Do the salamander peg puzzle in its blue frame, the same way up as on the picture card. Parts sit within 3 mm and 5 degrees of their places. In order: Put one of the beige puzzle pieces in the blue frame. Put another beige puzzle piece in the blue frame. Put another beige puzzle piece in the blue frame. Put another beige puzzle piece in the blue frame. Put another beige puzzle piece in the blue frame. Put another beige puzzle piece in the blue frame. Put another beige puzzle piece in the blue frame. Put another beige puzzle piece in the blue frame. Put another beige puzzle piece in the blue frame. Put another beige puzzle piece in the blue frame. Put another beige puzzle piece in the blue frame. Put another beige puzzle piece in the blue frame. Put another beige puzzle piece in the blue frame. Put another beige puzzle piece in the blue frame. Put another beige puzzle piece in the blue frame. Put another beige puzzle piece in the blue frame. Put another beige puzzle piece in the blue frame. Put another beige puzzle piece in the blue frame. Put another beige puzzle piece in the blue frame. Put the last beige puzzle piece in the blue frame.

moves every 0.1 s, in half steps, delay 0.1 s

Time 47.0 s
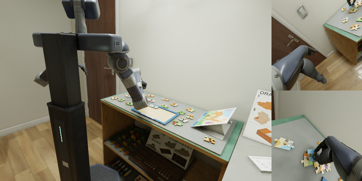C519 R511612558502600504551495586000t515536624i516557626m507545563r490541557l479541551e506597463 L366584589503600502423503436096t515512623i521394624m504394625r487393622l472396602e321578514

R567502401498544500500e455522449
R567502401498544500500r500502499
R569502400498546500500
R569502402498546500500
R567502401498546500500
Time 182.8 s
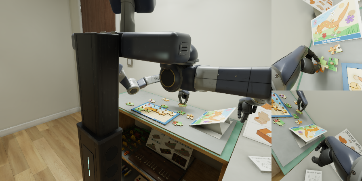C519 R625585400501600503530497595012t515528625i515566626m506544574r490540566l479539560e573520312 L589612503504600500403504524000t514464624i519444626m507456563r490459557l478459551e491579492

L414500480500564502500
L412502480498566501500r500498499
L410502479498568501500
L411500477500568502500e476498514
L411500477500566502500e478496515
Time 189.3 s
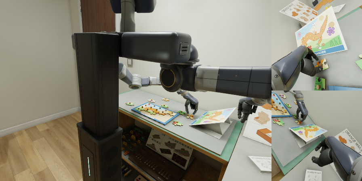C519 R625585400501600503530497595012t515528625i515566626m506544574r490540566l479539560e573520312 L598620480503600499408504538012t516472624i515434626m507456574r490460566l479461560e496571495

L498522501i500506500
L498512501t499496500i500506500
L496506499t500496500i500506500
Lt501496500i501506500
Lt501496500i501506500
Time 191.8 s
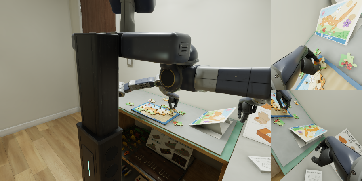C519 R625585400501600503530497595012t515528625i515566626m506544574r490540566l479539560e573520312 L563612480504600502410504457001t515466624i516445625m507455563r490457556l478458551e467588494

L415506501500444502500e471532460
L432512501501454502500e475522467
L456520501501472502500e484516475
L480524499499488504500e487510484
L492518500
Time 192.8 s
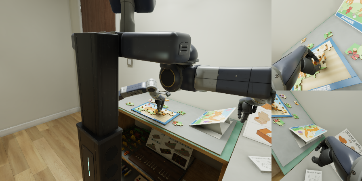C519 R625585400501600503530497595012t515528625i515566626m506544574r490540566l479539560e573520312 L543617480502600503440504420001t515466624i516445625m507455563r490457556l478458551e457597482

hold
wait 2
L497506497
L497512495
L497512497
L498512500
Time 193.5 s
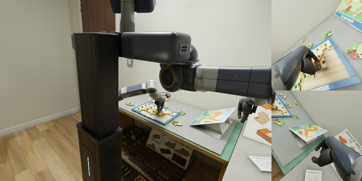C519 R625585400501600503530497595012t515528625i515566626m506544574r490540566l479539560e573520312 L543619480502600504440504420001t515466624i516445625m507455563r490457556l478458551e457598481

L498510501
L498508501
L498506500
L496508499
L496510499
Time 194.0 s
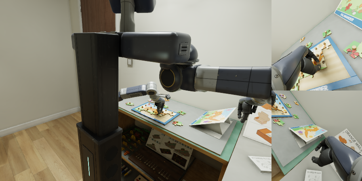C519 R625585400501600503530497595012t515528625i515566626m506544574r490540566l479539560e573520312 L543622480502600504440504420001t515465624i516445625m507455563r490457556l478458551e455598480

L498508500
L498504501
hold
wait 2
Lt502491497i502508497
L496498499t500501500i500501500
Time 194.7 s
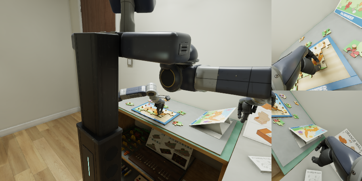C519 R625585400501600503530497595012t515528625i515566626m506544574r490540566l479539560e573520312 L543623480502600504440504420001t515466624i516445625m507455563r490457556l478458551e454598479

L496496499t500502500i500499500
L498494500t500503500i499497500
L498488500t500503500i499496500
L498478501t500506500i499491500m500500502r500501502l500501501
L499462510t500504500m500503504r500503503l500501504
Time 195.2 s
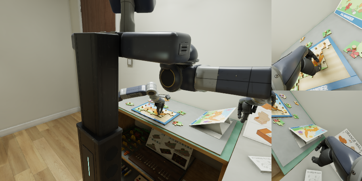C519 R625585400501600503530497595012t515528625i515566626m506544574r490540566l479539560e573520312 L543621480502600504440504420007t515470624i516441626m507455563r490457556l478458551e455598480

L504452524500496500500t500502500m500500505r500502506l500501503e527484530
L515462553500492500500m500502505r500501504l501501505e529478539
L525478581500488500500m499500507r500500503l500500503e525476539
L530490601500484500500m499500505r500500502l500500503e524472537
L533496612500482498500m499499504r500500502l500500502e524470537
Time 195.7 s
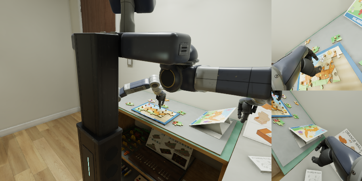C519 R625585400501600503530497595012t515528625i515566626m506544574r490540566l479539560e573520312 L548613494501600504446504416012t515473624i515434626m506457571r490460562l478460557e461594487

L535498614500482498500m500500502r500500502e526468536
L535498614500482498500m500500502r500500502e530466535
L535498614500482498500r500500502l501500501e533462533
L533500614500482498500r500500502e538460530
L533500614500484498500l500501501e543458527
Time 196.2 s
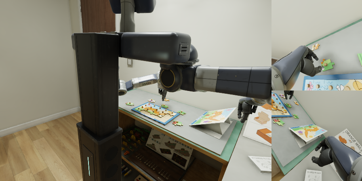C519 R625585400501600503530497595012t515528625i515566626m506544574r490540566l479539560e573520312 L558612526501600503461503408012t515473624i515434626m506457574r490460565l479460559e469584497

L533500612500484498500l500501501e548454523
L531500605500484498500e553452520
L528502594502484499500e554452514
L518512573502488499500
L512522551502492499500
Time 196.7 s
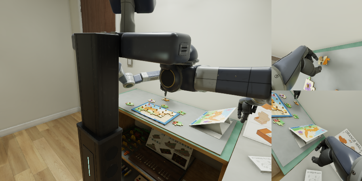C519 R625585400501600503530497595012t515528625i515566626m506544574r490540566l479539560e573520312 L567613554501600503476503403012t515473624i515434626m506457574r490460566l478461560e483571503

L504528526
L500526508
L496520501
L496512501
hold
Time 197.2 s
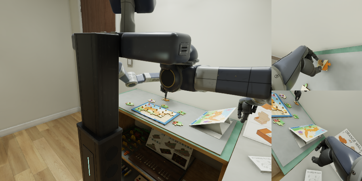C519 R625585400501600503530497595012t515528625i515566626m506544574r490540566l479539560e573520312 L569619559501600503478503403012t515473624i515434626m506457574r490460566l478461560e488569502

hold
hold
L498510500
L498522500t500497501i500505500
L498522500t500496501i500506500
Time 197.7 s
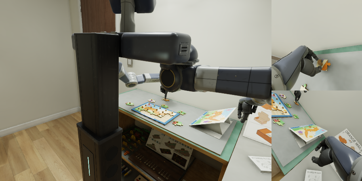C519 R625585400501600503530497595012t515528625i515566626m506544574r490540566l479539560e573520312 L569621559501600504478504403012t515473624i515434626m506457574r490460566l478461560e488570502

L496514499t500495500i500507500
L496506499t500494500i501507500
Lt500494500i501507500
Lt500495500i501507500
Lt501496498i501505498
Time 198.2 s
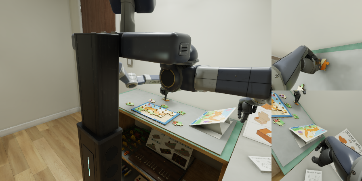C519 R625585400501600503530497595012t515528625i515566626m506544574r490540566l479539560e573520312 L569624559501600504478504403002t515466625i516442627m506457574r490460566l478461560e488571501

Lt501490496i502511495m500500498r500500498l500500498
Lt502483494i503517493m500500497r500500497l501500497
L498496500t502481494i503517493
L498488500t502482494m500500497r500500497l501499497
L498476500i503518493m500500497r500500497
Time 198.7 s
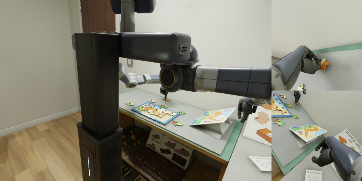C519 R625585400501600503530497595012t515528625i515566626m506544574r490540566l479539560e573520312 L569624559501600504478504403000t515465624i517444626m506457571r490460563l479461557e488571501

L495458495500504500500m500500497l501500498
L495444488500512500500m500500497r500500497l500500498
L494454474500530500500
L492474459500546500500t505484494m500500497r500499497l500500498e451516512
L489490448500556500500
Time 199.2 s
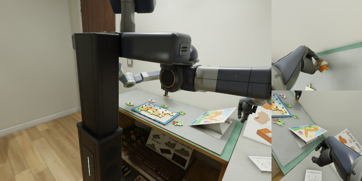C519 R625585400501600503530497595012t515528625i515566626m506544574r490540566l479539560e573520312 L568613555502600504462504407000t512464624i521445626m506456567r490460559l479460554e484571503

L490496444500562500500t508484494m500500497r500499498l500499498
L492498444500564500500
L491498446500562500500
L491500446498560500500t508484495i499518492m500499499r499499499l500499499
L493500447498560500500
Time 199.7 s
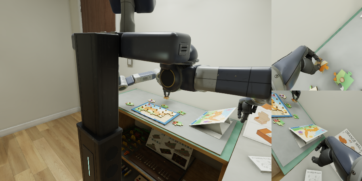C519 R625585400501600503530497595012t515528625i515566626m506544574r490540566l479539560e573520312 L567612540503600503418504443000t514464624i521445626m506456564r490459557l478459552e470577504

L493500449500560500500e480498505
L491498448500560500500t507484494i494519491m500499499r500499499e486494507
L491498448498560500500e492494506
L491500446498560500500t509484494
L492500444500562500500
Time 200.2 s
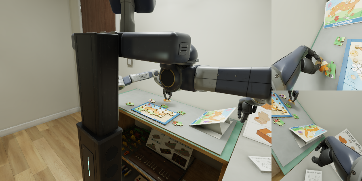C519 R625585400501600503530497595012t515528625i515566626m506544574r490540566l479539560e573520312 L565612525504600500400504497000t515464624i524446626m506455562r490457556l478459551e464578504

L492498442500564500500
L492500442500566500500
L492500442500566500500t506483494i496518492
L492498442500566500500
L492498442500566502500
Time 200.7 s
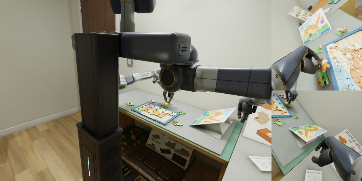C519 R625585400501600503530497595012t515528625i515566626m506544574r490540566l479539560e573520312 L563612509504600498417504556000t518465624i522445626m506455562r490457556l478459551e468576505

L490500442500566502500t503485495i498515493r500499500e542476505
L490500442500566500500t499488496i498512495e545474503
L492498442498564500500t498487496
L493498440498564500500t497486496
L493500440500566500500t497489497i501510497
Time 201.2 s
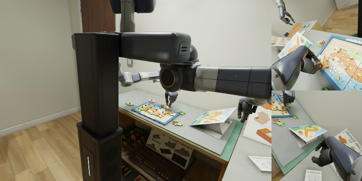C519 R625585400501600503530497595012t515528625i515566626m506544574r490540566l479539560e573520312 L562612494502600496460504592001t521465624i516444626m506455562r490457556l478459551e480570505

L490500442500564500500t497492498i501507498
L492502450500556500500m500500501
L494508459500546500500t498493498i502509497
L494514474500528500500
L494516490500512500500
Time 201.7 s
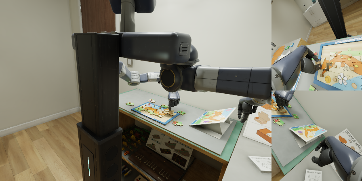C519 R625585400501600503530497595012t515528625i515566626m506544574r490540566l479539560e573520312 L560613480500600496515504599001t518465625i516443626m506455563r490457556l478459551e493567501

L495514497t499491497i501510496e506496500
L496508499
L498502501t500490497
L498500500500500500500m500500499
Li502510497
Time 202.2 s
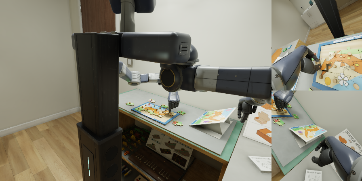C519 R625585400501600503530497595012t515528625i515566626m506544574r490540566l479539560e573520312 L560616478499600496520504598001t516466625i516444626m506455563r490457556l478459551e494566500

Lt501489497
Lt500489496i502511496
hold
Lt500489496i501512495
hold
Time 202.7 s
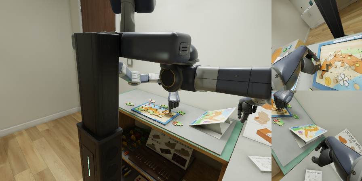C519 R625585400501600503530497595012t515528625i515566626m506544574r490540566l479539560e573520312 L560616478499600496520504598001t516465624i516444626m506455562r490457556l478459551e494566500

Lt501488496i502512496
Lt501487496
L498502500i502513496
L498510500500506498500i502514495
L496518499501512496500t500487496
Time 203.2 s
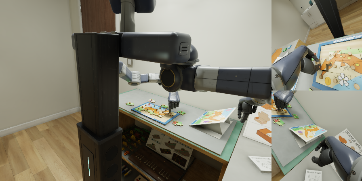C519 R625585400501600503530497595012t515528625i515566626m506544574r490540566l479539560e573520312 L560617478499600496521504598001t516465624i516444626m506455562r490457556l478459551e494566500

L496518501501508496500t500486495
L496514499i503515494
L496510499t501485495
L498506500
L498506500i502516494
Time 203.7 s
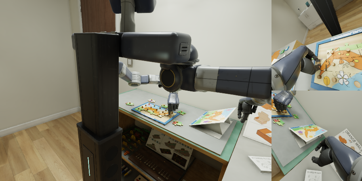C519 R625585400501600503530497595012t515528625i515566626m506544574r490540566l479539560e573520312 L560621478501600496526503597001t515465624i517444626m506455562r490457556l478459551e495567499

L498508501
L498512501t501483495i502518493
L498516500500502500500t502484495
hold
hold
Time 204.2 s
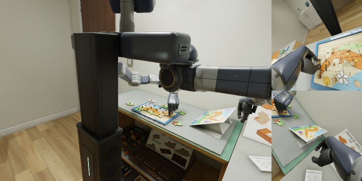C519 R624585400501600503530496595012t515528625i515566626m506544574r490540566l479539560e573520312 L560621478502600496527503596000t515465624i516444626m506455562r490457556l478459551e495567499

L496508499
L496500499500498500500
L496496501
L496492499
L496492499t501483494
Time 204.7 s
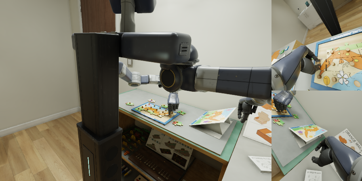C519 R625585400501600503530497595012t515528625i515566626m506544574r490540566l479539560e573520312 L560621478501600497526503597001t515465624i516444626m506455562r490457556l478459551e495568499

hold
hold
hold
hold
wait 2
L498498501495492505500
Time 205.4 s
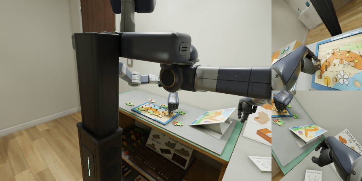C519 R625585400501600503530497595012t515528625i515566626m506544574r490540566l479539560e573520312 L560620478501600496526503597001t515465624i516444626m506455562r490457556l478459551e495567499

L500500502490486508500t503482494i503517493
L500504502493490504500
L496508499498496501500
L496508499
L496510501
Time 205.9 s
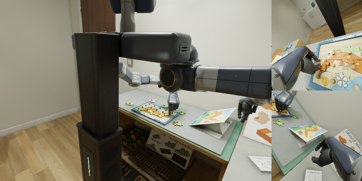C519 R625585400501600503530497595012t515528625i515566626m506544574r490540566l479539560e573520312 L560621478498600491519509598000t515465624i516444626m506455562r490457556l478459551e495568498

L496514501
L498518500
L498518500500502500500
Lt501484494
hold
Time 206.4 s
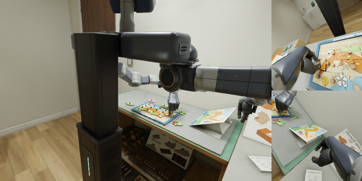C519 R625585400501600503530496595012t515528625i515566626m506544574r490540566l479539560e573520312 L560621478498600492519508598000t516464624i516443626m506455562r490457556l478459551e496568498

hold
L496508499
L496500499500498500500
L496496499
L496492499
hold
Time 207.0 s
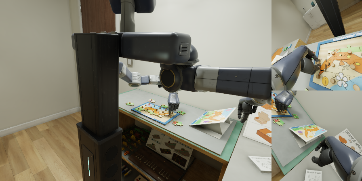C519 R625585400501600503530497595012t515528625i515566626m506544574r490540566l479539560e573520312 L560621478498600492519508598000t515464624i516443626m506455562r490457556l478459551e495568498

hold
hold
L498498501
hold
hold
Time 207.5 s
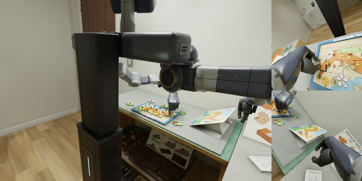C519 R625585400501600503530497595012t515528625i515566626m506544574r490540566l479539560e573520312 L560620479498600492519508598000t515464624i516443626m506455562r490457556l478459551e495568498

hold
L496498499496500499500
L496500501494500499500
L496504501
L496508499498502500500
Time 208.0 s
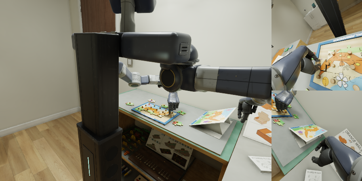C519 R625585400501600503530497595012t515528625i515566626m506544574r490540566l479539560e573520312 L560620479499599489519511598000t515464624i516443626m506455562r490457556l478459551e495568498

L498510500
L498510501t503484495
L498514501
L498518501
hold
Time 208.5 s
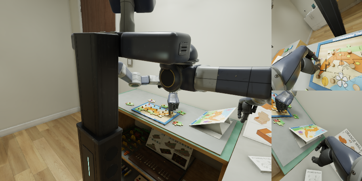C519 R625585400501600504530496595012t515528625i515566626m506544574r490540566l479539560e573520312 L560621479499599489520511597000t515463624i516443626m506455562r490457556l478459551e496568498

hold
L496510499
L496502499
L496496499
L496494499e499494506
Lt501484494
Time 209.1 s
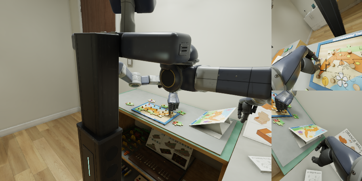C519 R625585400501600503530497595012t515528625i515566626m506544574r490540566l479539560e573520312 L560621479499599489520511597000t516464624i516443626m506455562r490457556l478459551e496568498

L496494501
hold
hold
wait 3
L496502499
L499504498
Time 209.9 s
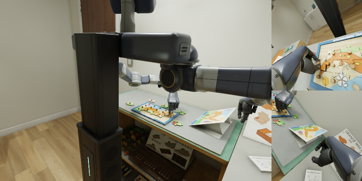C519 R625585400501600503530497595012t515528625i515566626m506544574r490540566l479539560e573520312 L560620479499599489519511597000t515464624i516443626m506455562r490457556l478459551e495568499

L499506498
L498506500
L498508501
L496512501
L496516501
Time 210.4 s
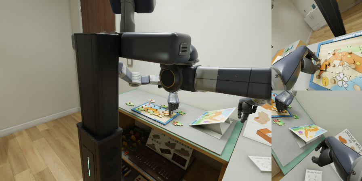C519 R625585400501600503530496595012t515528625i515566626m506544574r490540566l479539560e573520312 L560621478499599489520511597000t515463624i516443626m506455562r490457556l478459551e496568498

L496520501500502500500
hold
hold
L496510499
L496502499500498502500
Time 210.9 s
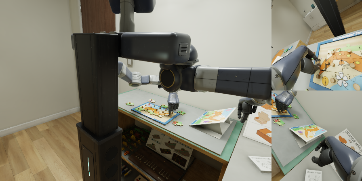C519 R625585400501600503530496595012t515528625i515566626m506544574r490540566l479539560e573520312 L560621479499599489521511597000t515463623i516442626m506455562r490457556l478459551e496568498

L496498499
L496494499
hold
hold
hold
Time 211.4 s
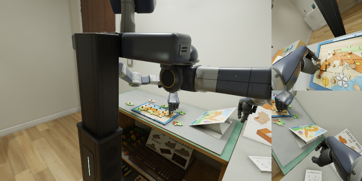C519 R625585400501600503530497595012t515528625i515566626m506544574r490540566l479539560e573520312 L560621478498599489520511597000t515463624i516442626m506455562r490457556l478459551e496568498

hold
L498498501
hold
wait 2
L496500501498500500500
L496500501496500499500
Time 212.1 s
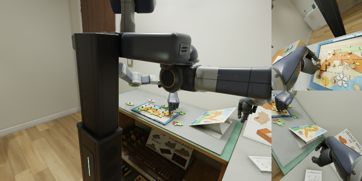C519 R625585400501600503530497595012t515528625i515566626m506544574r490540566l479539560e573520312 L560621479498599489520511597000t515463624i516442626m506455562r490457556l478459551e496568498

L496504501496500499500
L496508501
L498508500
L498512500
L498516500
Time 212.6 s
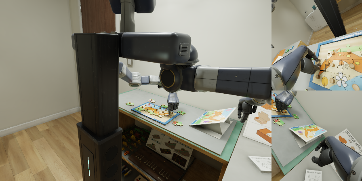C519 R625585400501600503530496595012t515528625i515566626m506544574r490540566l479539560e573520312 L560621479499599486520513597000t515463623i516442626m506455562r490457556l478459551e496568498

L498520500
hold
hold
L496510499
L496502499
L496498499
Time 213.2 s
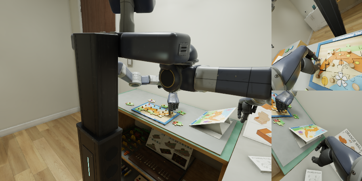C519 R625585400501600503530496595012t515528625i515566626m506544574r490540566l479539560e573520312 L560621479499599487520513597000t515462623i516442626m506455562r490457556l478459551e496568498

L496494499
hold
L496496499
hold
hold
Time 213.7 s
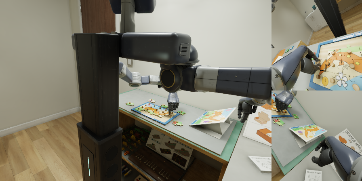C519 R625585400501600503530497595012t515528625i515566626m506544574r490540566l479539560e573520312 L560621479499599487520513597000t515463624i516442626m506455562r490457556l478459551e496568498

hold
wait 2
L498498500498500500500
L499500498
L499504498498500500500
L496510499
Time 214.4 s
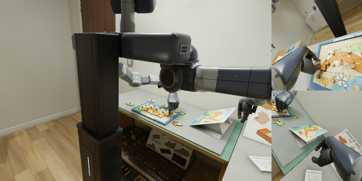C519 R625585400501600503530497595012t515528625i515566626m506544574r490540566l479539560e573520312 L560621479499599486520514597000t515463624i516442626m506455562r490457556l478459551e496568498

L496510499
L496512499
L496518499
L496522501500502502500
hold
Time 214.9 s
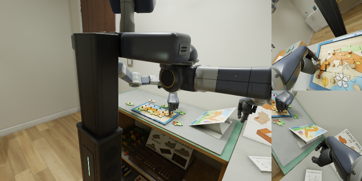C519 R625585400501600503530496595012t515528625i515566626m506544574r490540566l479539560e573520312 L560621479499599485520514597000t515463623i516442626m506455562r490457556l478459551e496568497

hold
L496512499500498500500
L497504497
L497498497
L496496499
